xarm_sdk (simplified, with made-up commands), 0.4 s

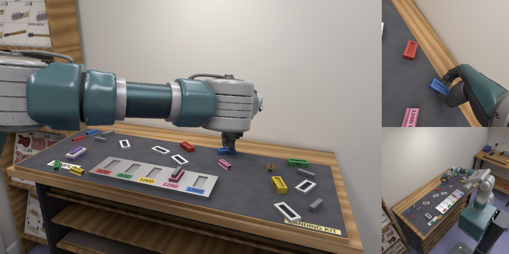R 656 -386 36, 0 0 -100, 89 46 0, 22, tips 15 26 124, 24 64 125, 6 63 125, -10 40 60, -21 39 54. Base. Camera -243 -544 456, 89 30 -36, 32 -95 1
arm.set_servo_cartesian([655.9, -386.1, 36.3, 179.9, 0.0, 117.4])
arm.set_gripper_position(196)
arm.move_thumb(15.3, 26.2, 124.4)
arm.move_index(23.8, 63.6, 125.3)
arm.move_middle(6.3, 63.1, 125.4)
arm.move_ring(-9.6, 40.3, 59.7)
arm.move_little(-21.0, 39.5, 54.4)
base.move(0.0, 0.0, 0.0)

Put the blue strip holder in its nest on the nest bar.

arm.set_servo_cartesian([651.5, -385.0, 61.2, 180.0, -0.1, 118.5])
arm.set_gripper_position(63)
arm.move_thumb(15.2, 33.9, 122.7)
arm.move_index(22.7, 60.5, 124.5)
arm.move_middle(6.0, 58.5, 123.8)
arm.move_ring(-10.5, 41.3, 58.0)
arm.move_little(-21.1, 40.7, 52.7)
base.move(0.1, 0.0, 0.0)
